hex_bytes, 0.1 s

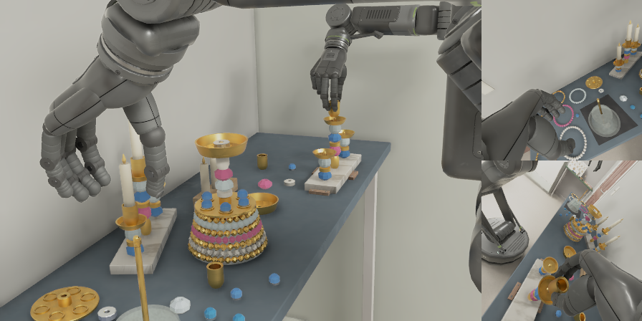R 220 328 1391, 0 100 0, -48 0 -88, 22, tips 15 27 124, 24 64 125, 6 64 125, -10 42 56, -22 42 51. L -119 182 500, 8 98 18, 91 0 -41, 47, tips 15 -16 124, 21 -78 126, 4 -78 125, -12 -78 122, -27 -80 109. Base. Camera 518, -2 32 95, 100 5 0

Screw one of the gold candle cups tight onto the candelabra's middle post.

803803817800800800EC380080080080080080080080080080080080080080080080080080080080080080E800800800800800800800800800800800800800800800800800800
